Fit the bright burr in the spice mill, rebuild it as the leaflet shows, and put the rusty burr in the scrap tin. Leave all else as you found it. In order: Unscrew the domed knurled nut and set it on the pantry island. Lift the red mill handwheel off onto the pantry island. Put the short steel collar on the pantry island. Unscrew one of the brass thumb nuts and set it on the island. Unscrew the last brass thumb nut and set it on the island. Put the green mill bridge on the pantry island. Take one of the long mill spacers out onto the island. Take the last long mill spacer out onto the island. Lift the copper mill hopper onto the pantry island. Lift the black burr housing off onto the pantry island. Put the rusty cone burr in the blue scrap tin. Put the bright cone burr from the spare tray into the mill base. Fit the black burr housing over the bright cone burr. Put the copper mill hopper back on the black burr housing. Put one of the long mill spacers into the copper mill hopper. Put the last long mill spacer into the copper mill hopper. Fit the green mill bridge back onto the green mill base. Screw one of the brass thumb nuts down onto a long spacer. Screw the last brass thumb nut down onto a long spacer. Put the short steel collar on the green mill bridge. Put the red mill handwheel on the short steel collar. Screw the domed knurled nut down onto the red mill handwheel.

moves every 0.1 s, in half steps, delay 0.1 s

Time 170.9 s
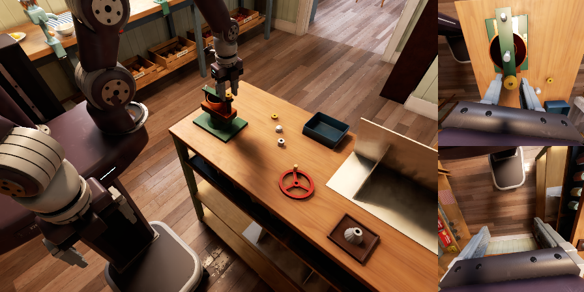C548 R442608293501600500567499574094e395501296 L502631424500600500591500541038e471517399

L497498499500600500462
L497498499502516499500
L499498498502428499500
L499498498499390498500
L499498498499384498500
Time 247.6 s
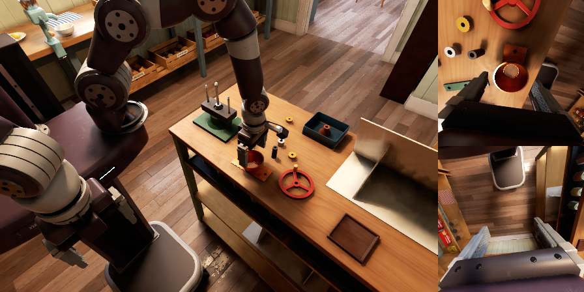C548 R442609293501600500567499574094e395501296 L518659376500600500435500424094e497536375

L497524499
L497512499
L497502499
hold
L497498499500500500460
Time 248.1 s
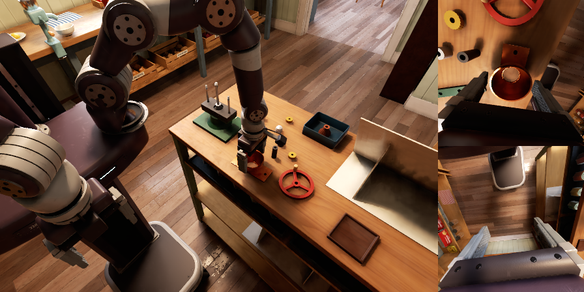C548 R442609293501600500567499574094e395501296 L518664376500600500435500424094e499539375

L498498501500500500460
L498498501500500500460
L497498499500500500490
L497498499500500500490
L497498499500500500490
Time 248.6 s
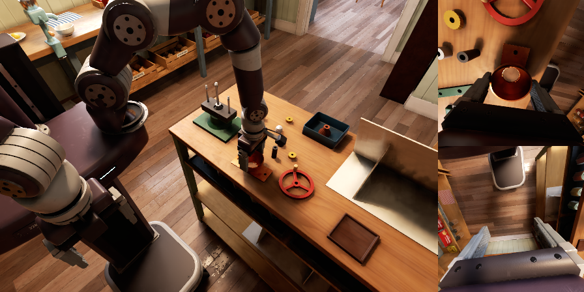C548 R442609293501600500567499574094e395501296 L518664376500600500435500424081e499539375

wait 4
L498484501
L498464501
L498434501
L494408502
L491396508
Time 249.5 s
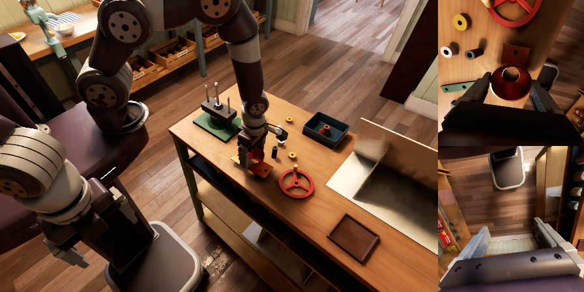C548 R442609293501600500567500574094e395501296 L518656377500600500435500424081e495533375

L489396519
L483400533
L478406546500502500500
L471414558
L467424566503502501500
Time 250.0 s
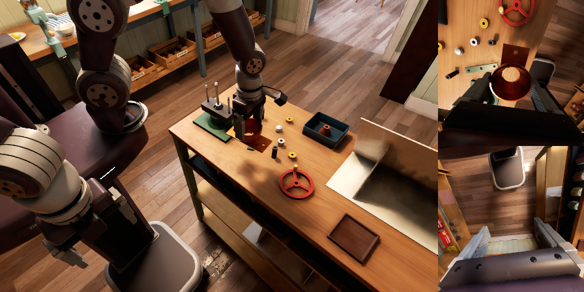C548 R442609293501600500567499574094e395501296 L515630383500600499435500424081e479513377

L464434575503502501500
L459442583501502502500
L457452587501502502500
L458460591
L455466595503502501500
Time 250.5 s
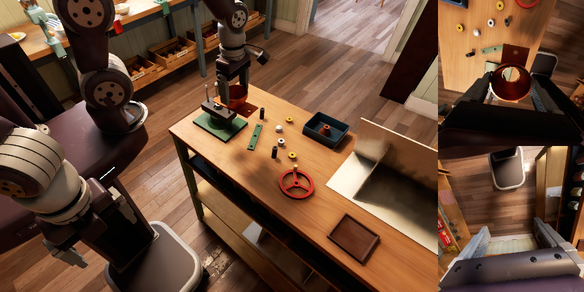C548 R442609293501600500567499574094e395501296 L505613404500600499433500425082e464504384

L454474593503504501500
L455484591
L459494586501502502500
L470512563
L481530537
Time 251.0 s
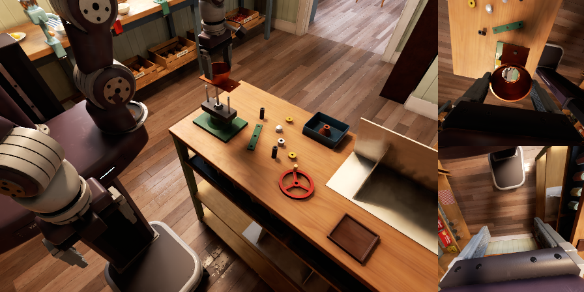C548 R442608293501600500567499574094e395501296 L494608429501600499432500427081e458504393

L491542516
L497546502
L498534497
L498520497
L499506498
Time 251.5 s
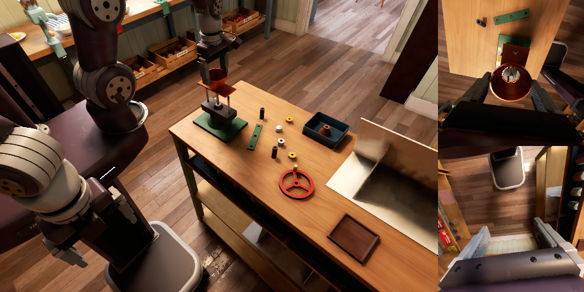C548 R442609294501600500567499574094e395501296 L492619434500600500432500427081e461509400

hold
hold
L499500498500502500500
L501506497499502498500
L501508497
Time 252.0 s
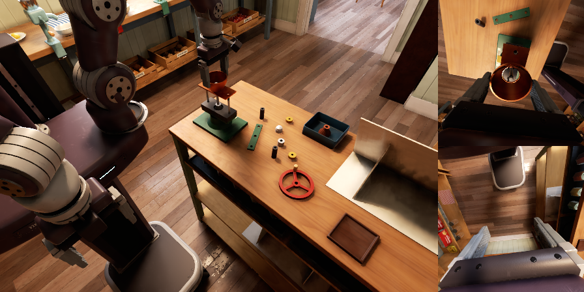C548 R442608293501600500567499574094e395501296 L492621434500600499431500428081e462510401

L499510498
L496510498
L496510498
L499506498
L499500498
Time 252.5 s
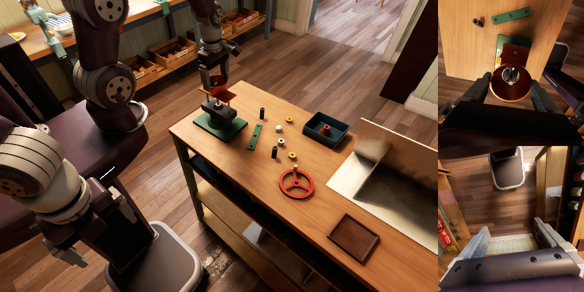C548 R442608294501600500567499574094e395501296 L492624434501600499431500428081e463511403

hold
hold
L499508498
L499524498
L499544498
L499558498
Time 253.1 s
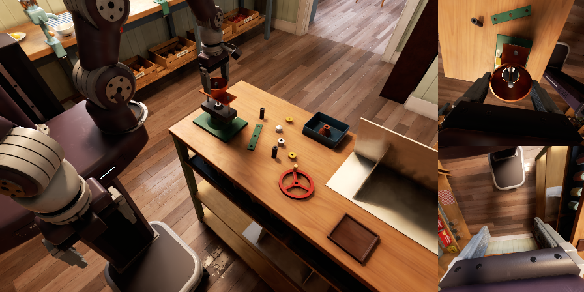C548 R442608293501600500567499574094e395501296 L492628434501600499431500428081e465513404

L499556498
L497542499
L496524498
L498512497
L499504498
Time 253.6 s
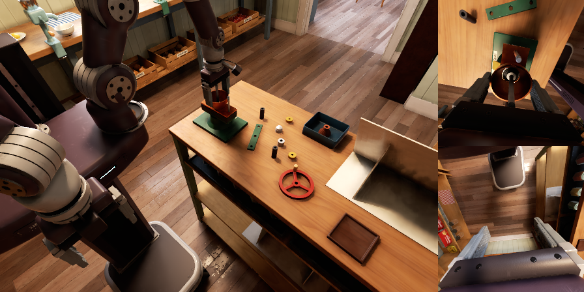C548 R442608294501600500567499574094e395501296 L492641434501600499431500428081e470522410

L499502498
hold
hold
L499502498500500500514
L499500498
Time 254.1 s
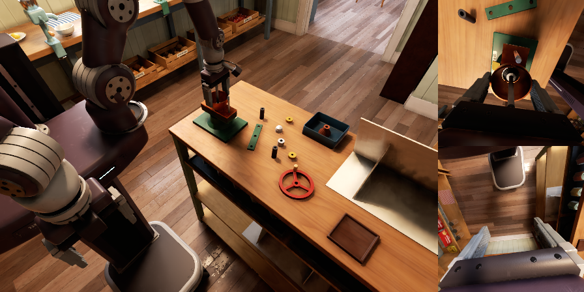C548 R442609293501600500567499574094e395501296 L492641434500600499431499428082e470522410

L499484498
L498464497
L502442492
L512432485
L530446466500506500500
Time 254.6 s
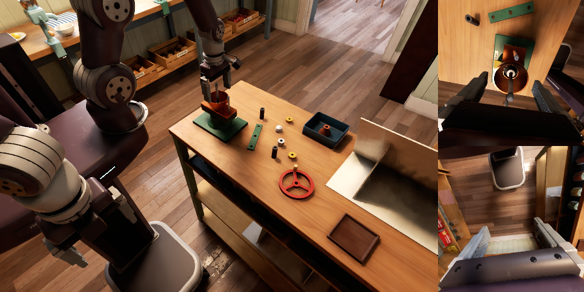C548 R442608294501600500567499574094e395501296 L493633433501600499431500428094e467518407

L551470447500514500500
L566498434500520500500
L574520424500526500460
L575532421498528501460
L571538423499528498460
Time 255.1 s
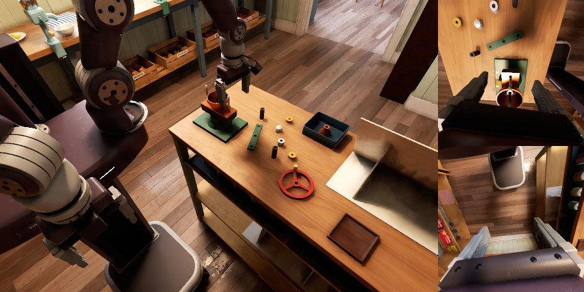C548 R442608294501600500567499574094e395501296 L509630417500600500420500441079e474515396

L570542424499530498468
L568546425499530498500
L568548425499530498500
L567550428499528498500
L564556430499528498500
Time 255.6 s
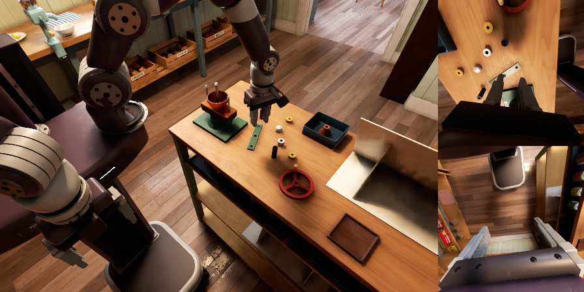C548 R442609293501600500567499574094e395501296 L528643397499600500406499465032e490526387

L557558438498528497500
L539548457499524496500
L519534478501518497500
L505518489
hold
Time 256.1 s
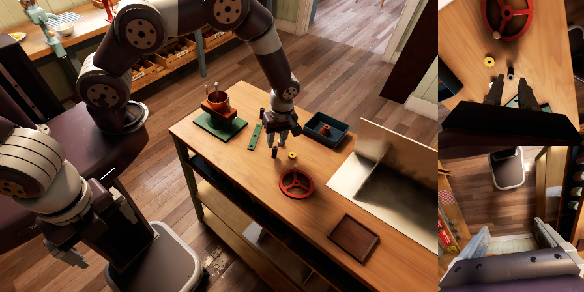C548 R442609293501600500567499574094e395501296 L539656386499600501401499485032e501540380

L497498499499500498500
hold
hold
L498510501
L498522501
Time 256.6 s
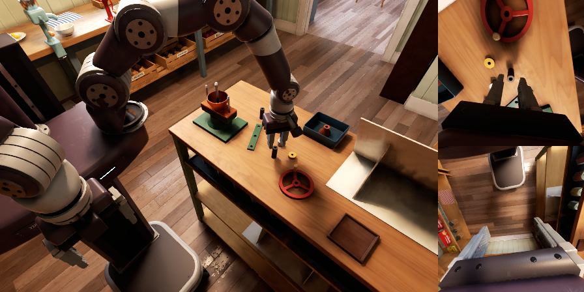C548 R442609293501600500567499574094e395501296 L540656386500600500401500485032e501540380

L498528501
L497530499
L497522499
L497514499
L497506499
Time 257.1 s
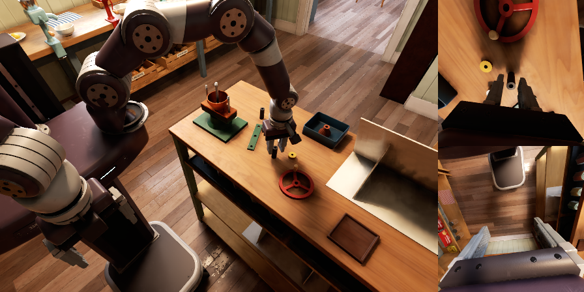C548 R442609293501600500567499574094e395501296 L540664386500600500401500485032e503546380

L497502499
hold
L497498499500500500468
hold
hold
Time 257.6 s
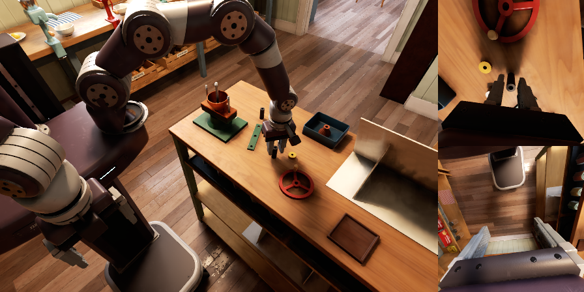C548 R442609293501600500567499574094e395501296 L540665386500600500401500485018e504548380

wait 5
L496496501
hold
hold
hold
L496480501
L493460504
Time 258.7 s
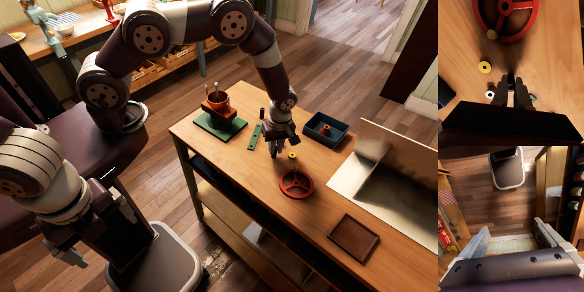C548 R442609293501600500567499574094e395501296 L539664386500600500401500485017e504547380

L482434517500494500500
L467414530500488500500
L452408544500480500500
Re500502500 L445414554499474503500e452424530
L441420559499470503500
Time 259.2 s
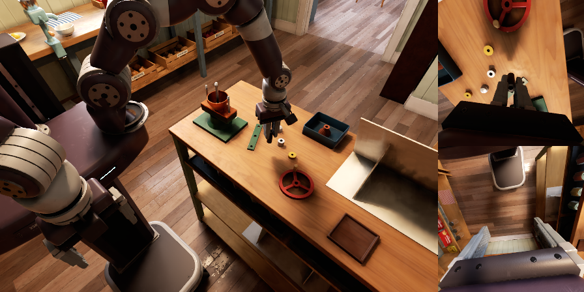C548 R442609293501600500567499574094e395501296 L533647392501600500403501476017e495531383

L439424560501470502500
L436426562501470502500
L434428563501472502500
L433432565499472503500
L432440567499470503500
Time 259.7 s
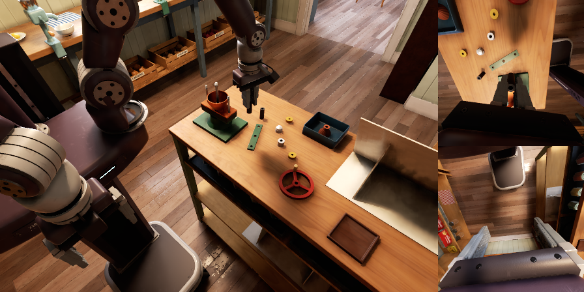C548 R442609293501600500567499574094e395501296 L517626408501600500413501451017e478514390

L439460563501470502500
L448480552501472502500
L466502532501478502500
L483520514501484502500
L493516504501490502500
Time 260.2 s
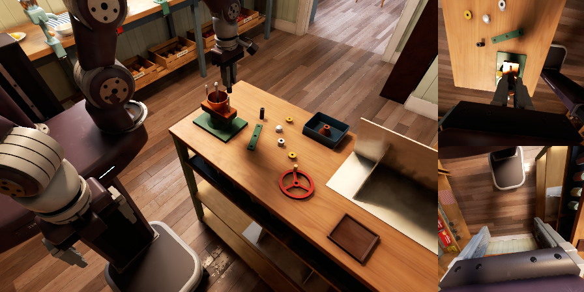C548 R442608294501600500567499574094e395501296 L503618423501600499428500430017e467508395

hold
hold
hold
L498502497
L501508497
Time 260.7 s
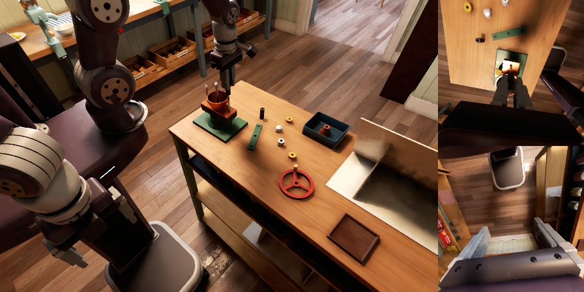C548 R442609293501600500567499574094e395501296 L502620424500600500431500427017e467509396

L501510497
L499512498
L497512499
L497512499
hold
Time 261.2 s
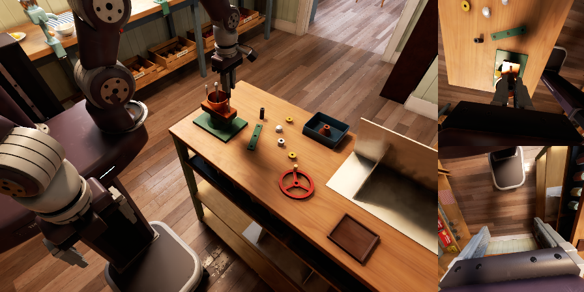C548 R442609293501600500567499574094e395501296 L503624424500600500431500427017e469511397

L499500498
hold
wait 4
L501498497
hold
hold
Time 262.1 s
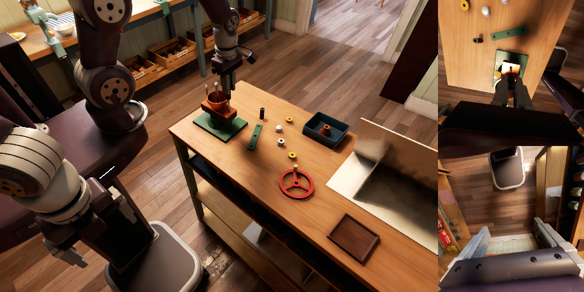C548 R442608294501600500567499574094e395501296 L503625424500600500431500427017e470512398

hold
L499518498
L499542498
L501560497
L501566497
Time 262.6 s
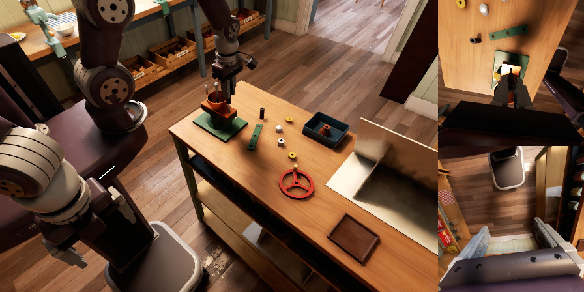C548 R442608293501600500567499574094e395501296 L503631424500600500431500427017e472514400

L501550497
L501530497
hold
L499502496
hold
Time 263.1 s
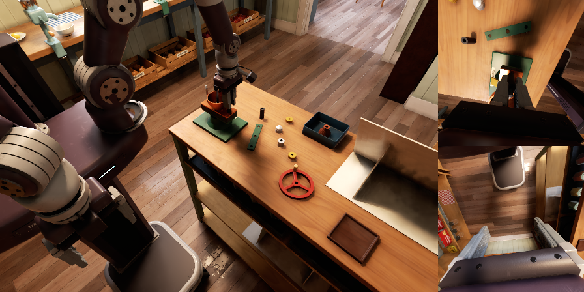C548 R442608293501600500567499574094e395501296 L503641424500600500431500427017e477522404

hold
L499500496500500500515
hold
L499498498
hold
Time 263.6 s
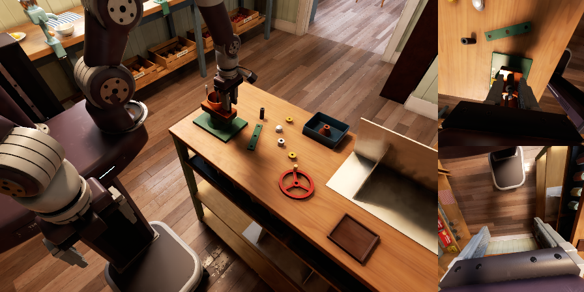C548 R442609293501600500567499574094e395501296 L503641423500600500431500427032e477522403

L497490499
L496480498
L499458498
L503434501
L513432506500502500500
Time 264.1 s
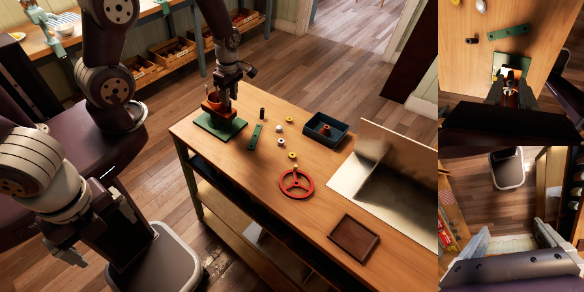C548 R442608294501600500567499574094e395501296 L503635423500600500431500427032e475519402

L524450510500504500500
L541478518500508500500
L557510527498510501500
L566538530500512500500
L566556530502512499500
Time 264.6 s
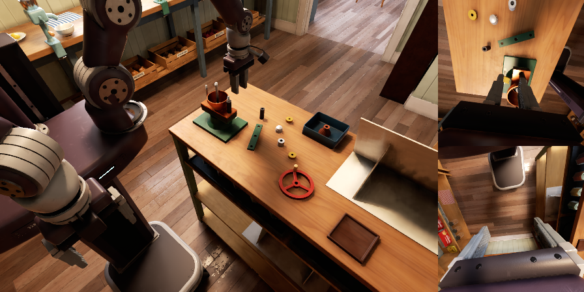C548 R442608293501600500567499574094e395501296 L514629429500600500427500432032e476517401

L562564528502512499500
L559568528501512497500
L556570525501512497500
L552570523501512497500
L540560517501512497500
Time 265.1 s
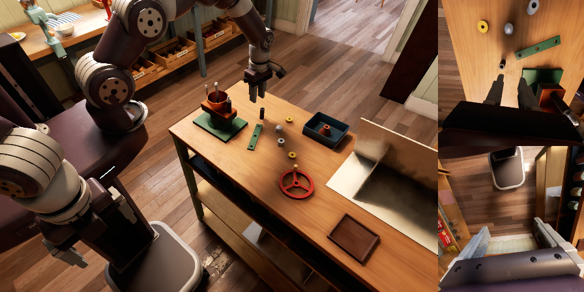C548 R442608293501600500567499574094e394501296 L531647436499600499419499441032e490538409

L524544510503508498500
L509524503503504498500
L500508500501502497500
hold
hold
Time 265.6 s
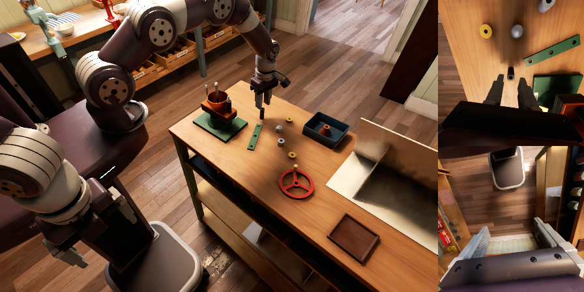C548 R442609293501600500567499574094e394501296 L536656438500600500416500445032e494550411

hold
L498510501
L498522501
L498530501
L497530499
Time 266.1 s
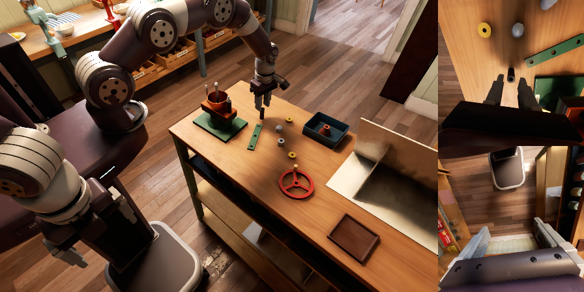C548 R442609293501600500567499574094e394501296 L536659439500600500416500445032e495552411

L497524499
L499514498
L499506498
hold
L497500499
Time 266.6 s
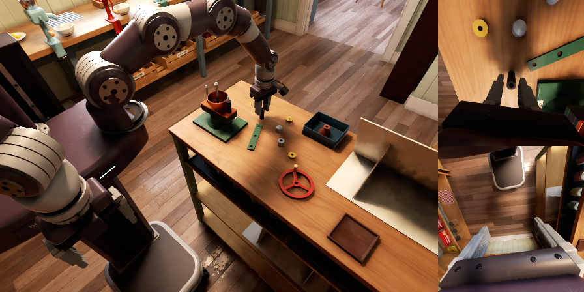C548 R442609293501600500567499574094e394501296 L536664439500600500416500445032e496557412

L497498499500500500468
hold
L499498498
hold
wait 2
L497484499
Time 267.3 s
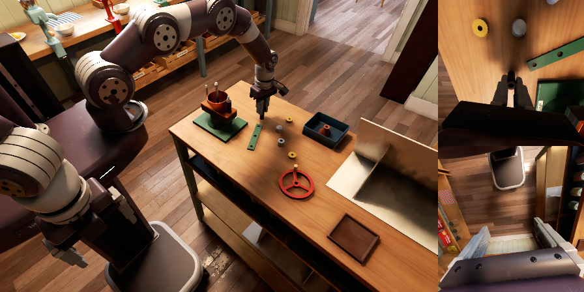C548 R442609293501600500567499574094e394501296 L536665439500600500416500445017e496557412

L494464499
L487438499500498500500
L474418501500496500500
L458410502500494500500
L443414505498492501500
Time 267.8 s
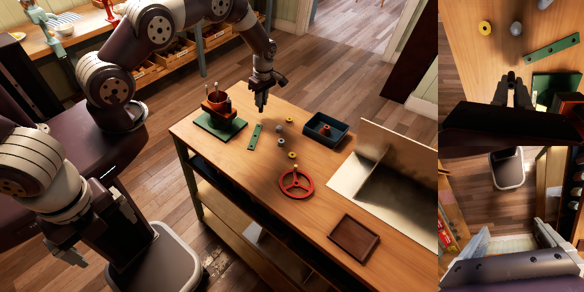C548 R442609293501600500567500574094e395501296 L533653439501600500417501444017e492546411

L431420505499492503500
L425426507499492503500
L418432507499490503500
L415436506498490501500
L412440506498492501500
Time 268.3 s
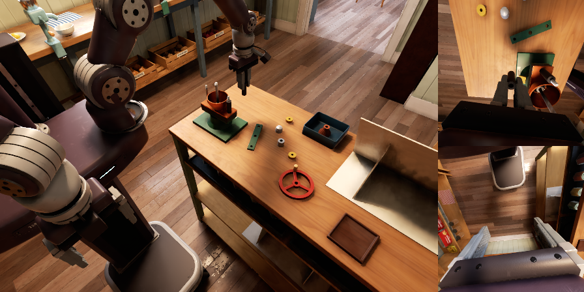C548 R442609293501600500567500574094e395501296 L515632441501600501422501438017e478524409

L410444505499492503500
L408450506499490503500
L408458506499490503500
L420476506499492503500
L436496505501492502500
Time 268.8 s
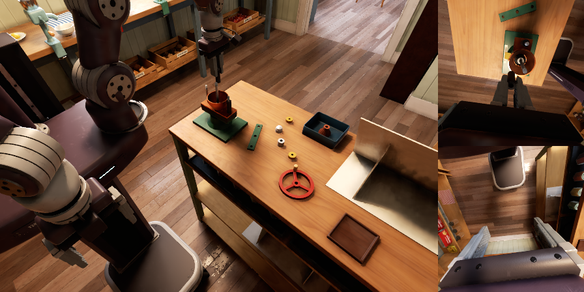C548 R442608293501600500567499574094e395501296 L491618443501600500427501431017e461510405

L459512503501492502500
L481520501
L494514499
hold
hold
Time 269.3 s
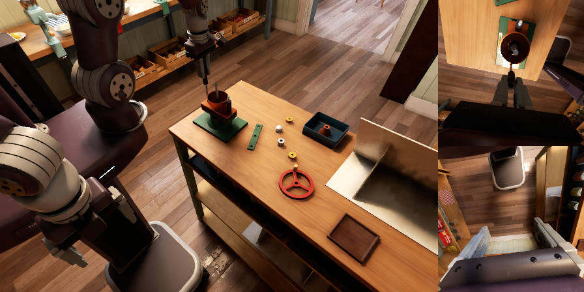C548 R442608294501600500567499574094e395501296 L482621444500600500431500428017e457510406

L496498498
hold
L500502500
L502506499499498498500
L502508499
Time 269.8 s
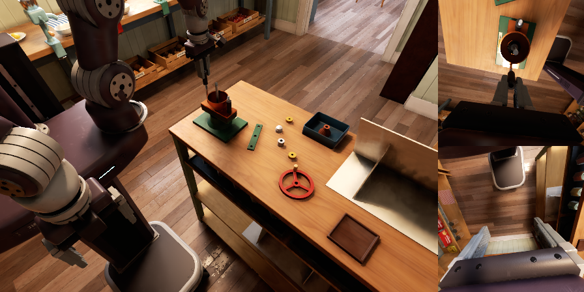C548 R442608293501600500567499574094e395501296 L481621444500600500431500428017e457510406

L499510498500500500500
L499512498
L499512498
L499506498
hold
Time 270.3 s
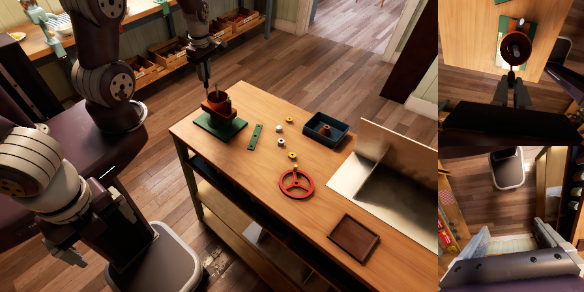C548 R442608294501600500567499574094e395501296 L482625444500600500431500427017e458512408

hold
L499518498
L499542498
L500560500
L499566498
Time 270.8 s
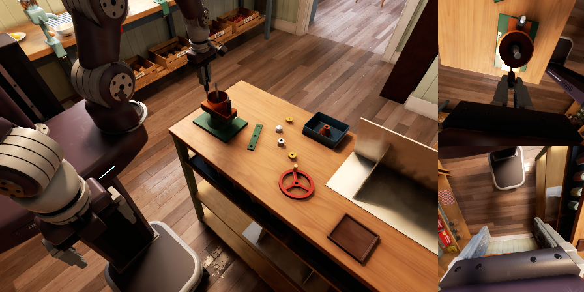C548 R442608293501600500567499574094e395501296 L482630444500600500431500427017e460515411

L499550498
L498528497
L498510497
hold
hold
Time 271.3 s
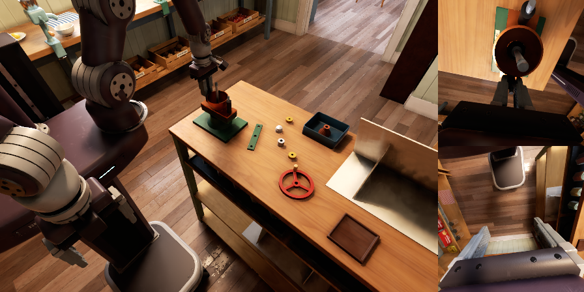C548 R442608293501600500567499574094e395501296 L482641444500600500431501427017e463522416

hold
L499502498500500500515
hold
L499498498
hold
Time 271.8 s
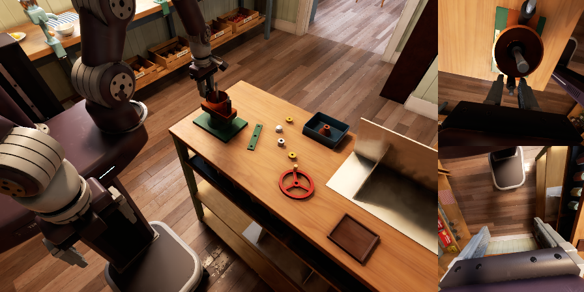C548 R442609294501600500567499574094e395501296 L482641444500600500431500427032e463523416

L498490497
L498478497
L501454497
L502426496
L509412489500504500500
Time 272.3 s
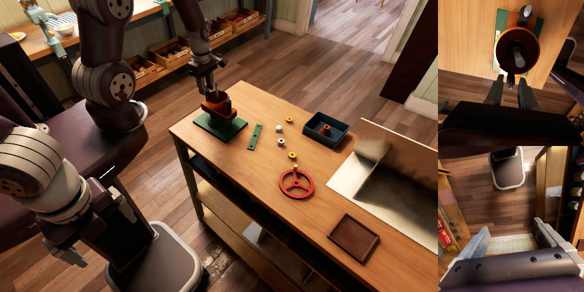C548 R442608294501600500567499574094e395501296 L482636444501600500431501427032e462519413

L523418477498512501500
L544436465498522501500
L564460455498532501500
L574486445498538501510
L581502441500538500500
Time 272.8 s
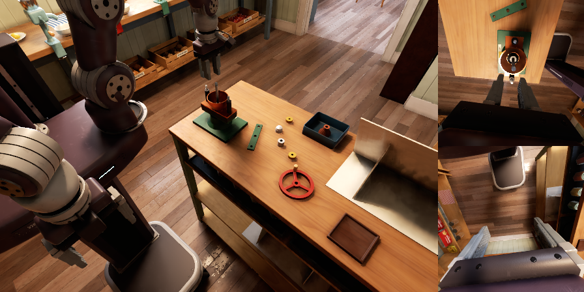C548 R442608293501600500567499574094e395501296 L491618437500600500421500439032e461509401

L581516438499538498500
L579532438499540498500
L573546444499540498500
L566560451499540498500
L556574458499538498500
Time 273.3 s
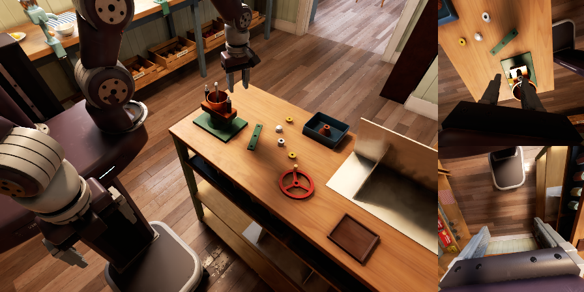C548 R442608293501600500567499574094e395501296 L512624421499600500404500472042e475514396

L546586464499538498500
L534592472501540497500
L524596479501540497500
L514596486501540497500
L509594492501540497500
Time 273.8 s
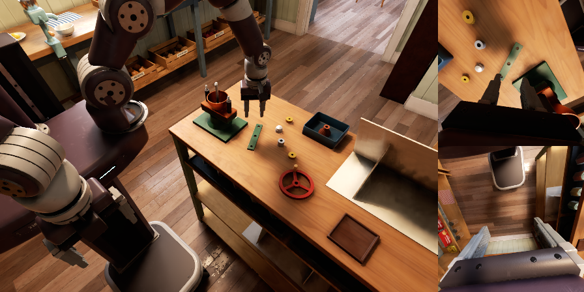C548 R442609293501600500567499574094e394501296 L524648413499600500400499508042e490532397

L504578495501534497500
L501556497501526497500
L499532498500516500500
L497512499500508500500
hold
